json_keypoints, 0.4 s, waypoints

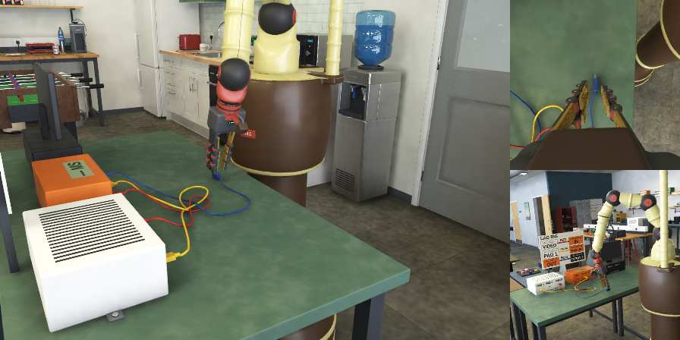R 454 79 53, -10 -29 -95, -94 33 0, 27. Base. Camera 1374 848 457, -77 -54 -33, -57 82 1
{"arm": {"points": [466.0, 114.2, 167.1, 476.2, 71.3, 53.1, 431.8, 87.0, 52.9]}, "base": [0.0, 0.0, 0.000]}

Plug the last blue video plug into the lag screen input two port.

{"arm": {"points": [464.9, 115.2, 152.9, 475.3, 72.4, 38.8, 430.9, 88.1, 38.6]}, "base": [0.1, 0.0, 0.000]}
